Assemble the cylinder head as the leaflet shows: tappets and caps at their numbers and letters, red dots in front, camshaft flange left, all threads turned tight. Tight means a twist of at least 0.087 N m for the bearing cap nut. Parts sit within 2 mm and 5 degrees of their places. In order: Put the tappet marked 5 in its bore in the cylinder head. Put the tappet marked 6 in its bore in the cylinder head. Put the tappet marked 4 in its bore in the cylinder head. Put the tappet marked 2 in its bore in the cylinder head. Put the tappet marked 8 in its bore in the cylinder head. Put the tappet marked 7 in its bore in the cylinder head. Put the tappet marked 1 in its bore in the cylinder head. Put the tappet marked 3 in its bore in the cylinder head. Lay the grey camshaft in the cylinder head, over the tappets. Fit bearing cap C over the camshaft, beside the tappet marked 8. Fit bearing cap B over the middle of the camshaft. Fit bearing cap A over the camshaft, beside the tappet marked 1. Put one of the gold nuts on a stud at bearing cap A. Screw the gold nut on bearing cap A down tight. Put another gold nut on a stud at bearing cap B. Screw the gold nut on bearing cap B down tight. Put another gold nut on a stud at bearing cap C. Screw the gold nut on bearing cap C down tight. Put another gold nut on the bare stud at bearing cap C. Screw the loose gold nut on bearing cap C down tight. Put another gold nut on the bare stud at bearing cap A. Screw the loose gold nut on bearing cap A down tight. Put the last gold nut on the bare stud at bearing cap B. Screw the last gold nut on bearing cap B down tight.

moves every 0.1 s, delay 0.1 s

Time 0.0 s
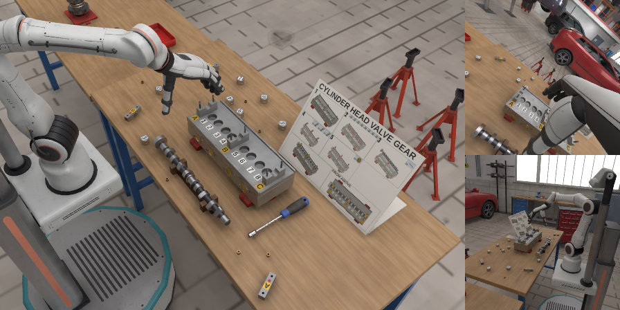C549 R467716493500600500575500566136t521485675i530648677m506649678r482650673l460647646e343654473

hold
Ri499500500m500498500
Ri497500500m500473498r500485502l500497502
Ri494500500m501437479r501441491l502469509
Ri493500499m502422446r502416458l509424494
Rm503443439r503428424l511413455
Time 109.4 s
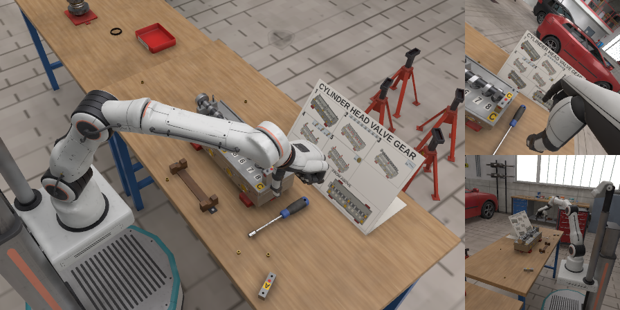C549 R545736425501600500581499559064t522508677i521625678m509562605r486557594l470555585e421679431

B483445500
B484449500
B487458500
B490467500
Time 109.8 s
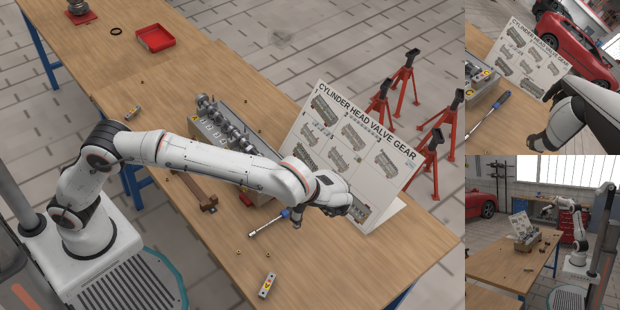C549 R555736401501600500581499559064t522508677i521625678m509562605r486557594l470555585e432679407

B493479500
B497490500
hold
hold
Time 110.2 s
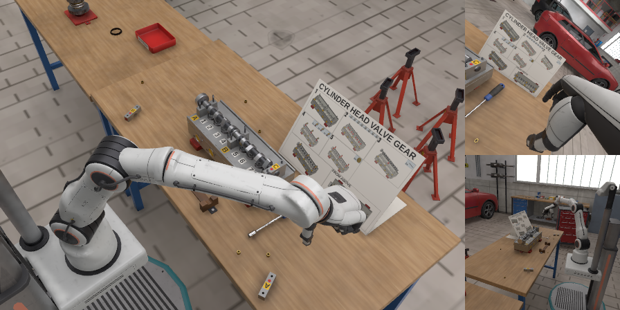C549 R560736392501600501581499559064t522508677i521625678m509562605r486557594l470555585e436679397

hold
hold
R494499507
R487499517500499500500
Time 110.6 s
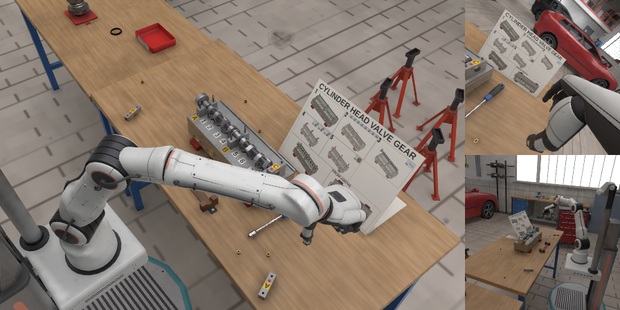C549 R560736392501600500581499559064t522508677i521625678m509562605r486557594l470555585e437679397

R479498528500498500500
R473499536500498500500
R469499541500498500500
R467499542500497500500
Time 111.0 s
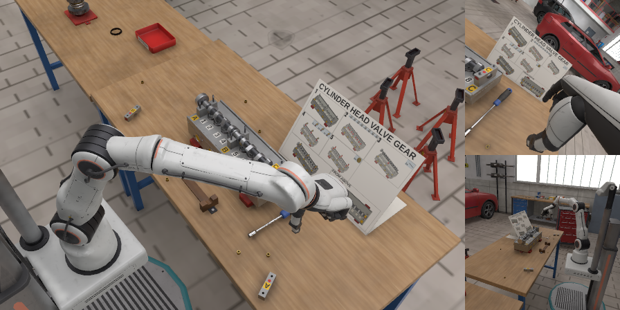C549 R552737403501600500580499561064t522508677i521625678m509562605r486557594l470555585e427674402

R466500542500497500500
R466500542500497500500
R466500542500497501500
R467499541501497501500
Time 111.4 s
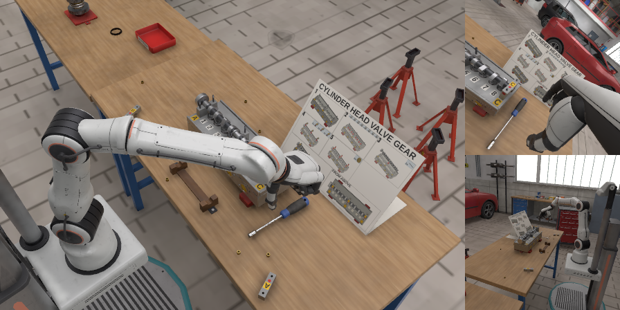C549 R537737422502600500577499564064t522508677i521625678m509562605r486557594l470555585e411668408

R466500541501497501500
R465500540
R465500540500497501500
R465499540
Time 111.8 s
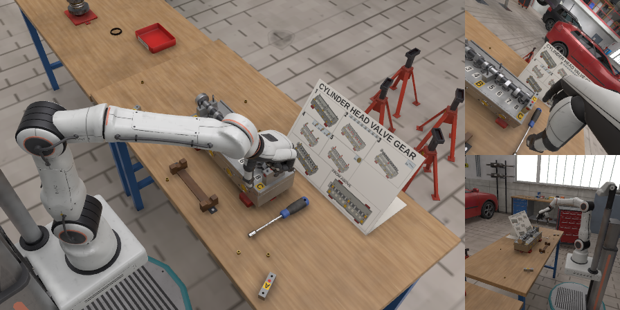C549 R522737440501600500575499566064t522508677i521625678m509562605r486557594l470555585e397666410

R465500539501497500500
R464500540501497500500
R464500539501497501500
R464500538501497501500
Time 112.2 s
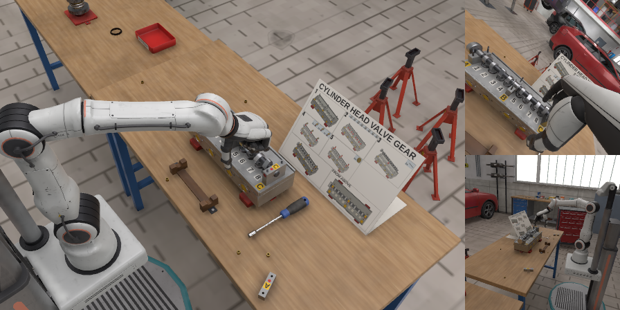C549 R507738458502600500572499569064t522508677i521625678m509562605r486557594l470555585e385667409

R464500538501497501500
R464500538501497501500
R464503537501497501500
R463505536501497500500
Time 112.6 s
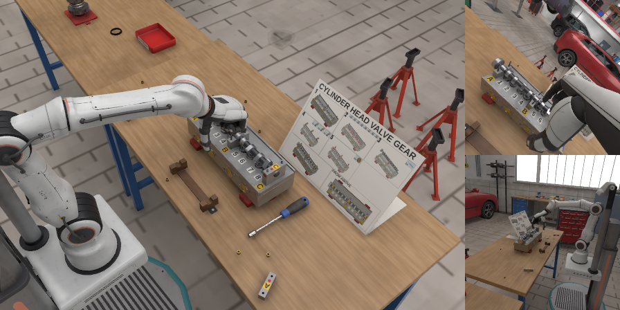C549 R490738475501600500569500572064t522508677i521625678m509562605r486557594l470555585e378668403

R462507537501497501500
R464508536501497501500
R462510537501497501500
R462509536501497500500
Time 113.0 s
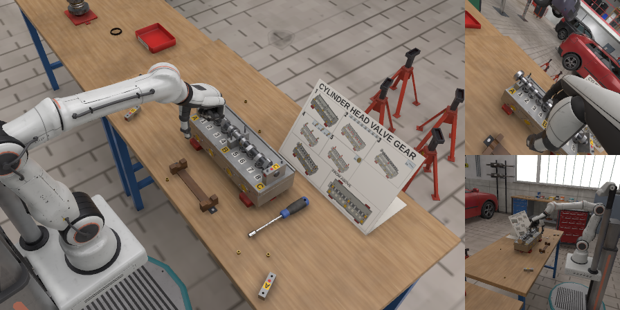C549 R474741491501600499566500575064t522508677i521625678m509562605r486557594l470555585e377669397

R462510535501497500500
R462513535501497501500
R463516533502497501500
R464518532
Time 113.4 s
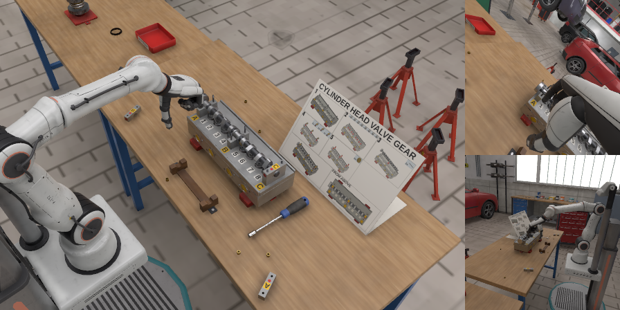C549 R457746507501600499563500578064t522508677i521625678m509562605r486557594l470555585e382668394

R464520531501498501500
R463520531501497501500
R462520532501497501500
R463520531501497501500
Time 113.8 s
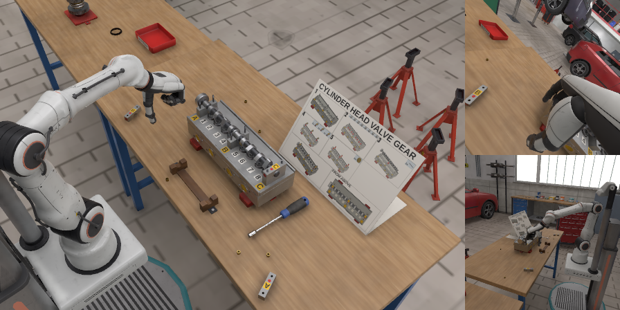C549 R441755521501600500560499580064t522508677i521625678m509562605r486557594l470555585e388667398

R463521531501497501500
R462521530501497501500
R463520529
R463520529501498501500
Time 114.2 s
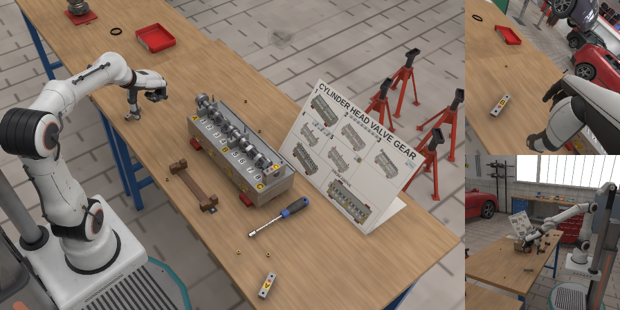C549 R424764535501600499557500582064t522508677i521625678m509562605r486557594l470555585e392666409

R465520527501497501500
R468521525501497501500
R478519517
R488517509
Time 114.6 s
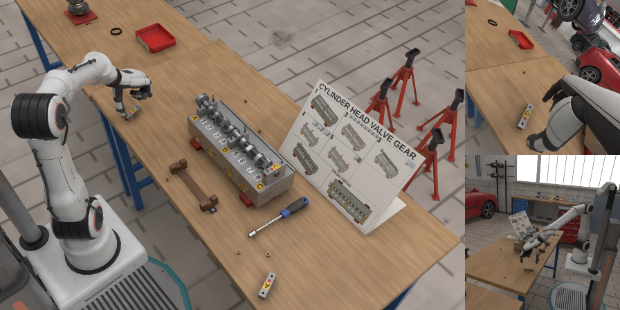C549 R408773548501600499554500584064t522508677i521625678m509562605r486557594l470555585e393667423

R496510503
R500502500
hold
hold
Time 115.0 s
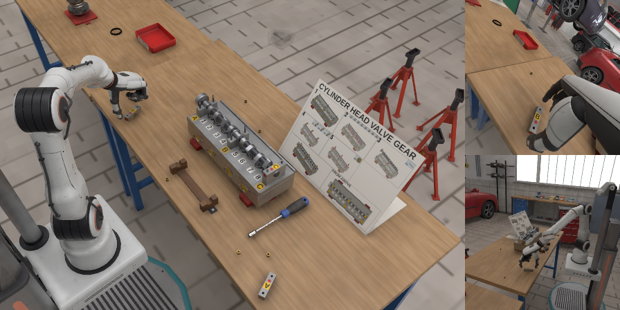C549 R404778551501600500554500584064t522508677i521625678m509562605r486557594l470555585e392668427

hold
hold
R502499498
R502500498
hold
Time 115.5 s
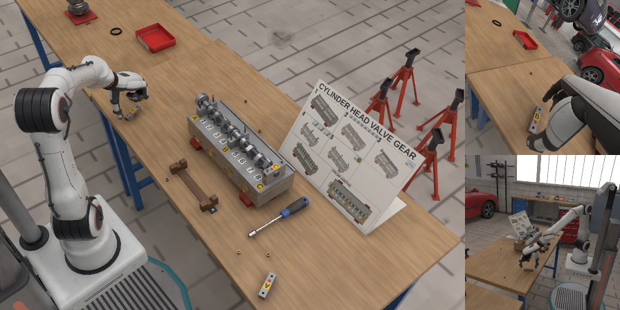C549 R404778550500600500554500584064t522508677i521625678m509562605r486557594l470555585e392668427

R501499499
hold
hold
R500506499t500505500i500495500
R499512499500499500500t500510500i500490500
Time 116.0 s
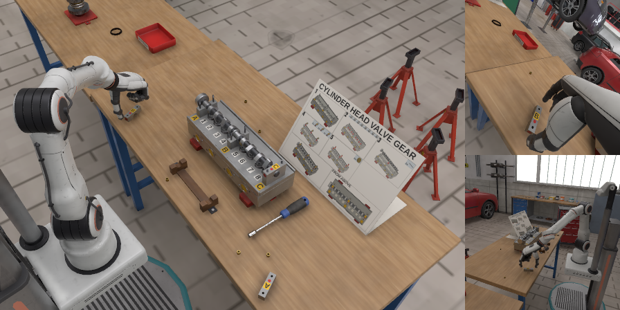C549 R405778550500600500554500584064t522508677i521625678m509562605r486557594l470555585e392668427

R499515499t500512500i500488500
R500513499t500511500i500488500
R500508499t500510500i500495500
Rt500503500i501495500
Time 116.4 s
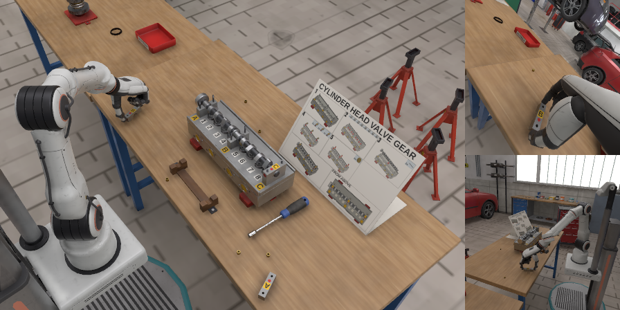C549 R404784550500600500553500585048t522519677i521614678m509562605r486557594l470555585e392668429

Rt501517498i502481498m500500497r500500497l500501497
Rt502531494i503467493m500500495r500500496l501500496
Rt502535493i503463492r500500496l501501496
Rt502538492i504460491m500500495r500500496l501501496
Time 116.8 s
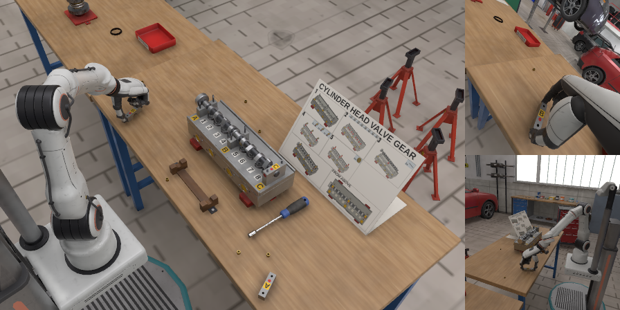C549 R404784550500600500553500585045t522521677i521611678m509562601r486557590l470556582e392668430

R500498498m500500496r500500496l501501496
R502491497m500500496r500501496
R505482494i504462491m500500496r500501496l500501497
R514476486501502500500t502536493i504464492m500500496r500501496l500501497
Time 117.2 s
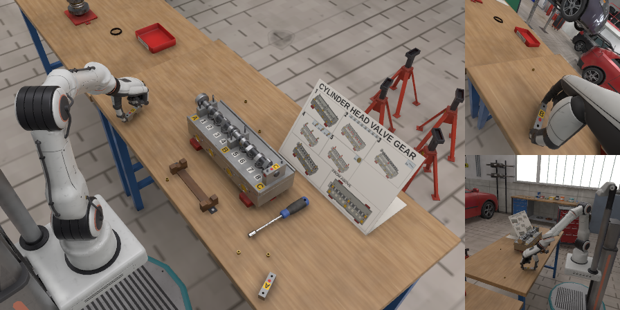C549 R405782549501600500553500585044t521521677i521611678m509562596r486558586l470557577e392668429

R523474476500503500500t502534493i504466493m500500496r499501496l500501497
R530475471500504501500t502532494i504468494m500500496r499501496l500501497
R534477467500504500500t502531494i504469494m500501496r499501497
R536478467499504500500i503469494r500502498l500501498
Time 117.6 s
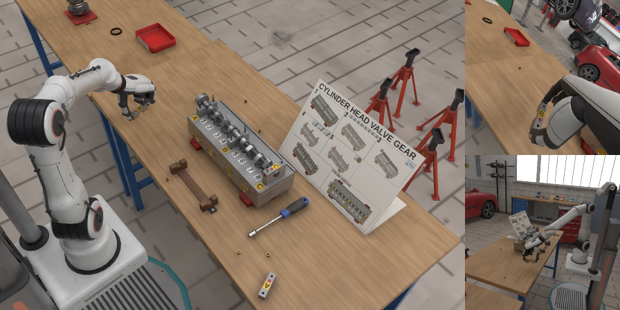C549 R416772539500600501557499582045t521521677i521611678m509562591r486559581l469558573e393666416

R537478469499505500500t502530494m500502498
R539478469499505500500r500502499
R538478470499505499500
R538478472499505499500
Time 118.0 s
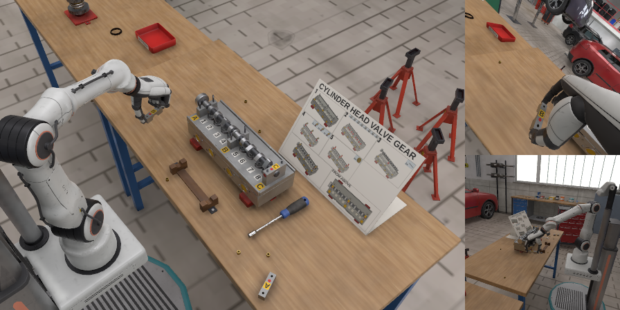C549 R432762525499600501562499578046t522520677i521611678m509564589r486561579l469559572e390667402

R540478473499505499500
R542477473499504499500
R541478474499504500500
R543478476499505499500
